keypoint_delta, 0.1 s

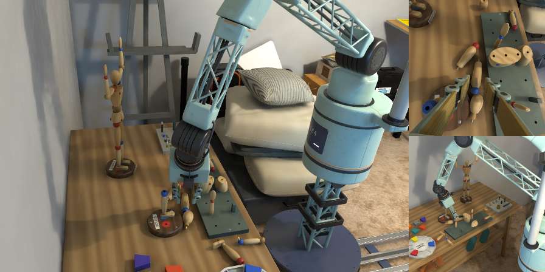R -9 821 985, -2 92 39, 100 0 5, 40. Camera 889, 3 50 86, 100 -7 0

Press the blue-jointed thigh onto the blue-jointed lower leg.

R501523506499500499499500499
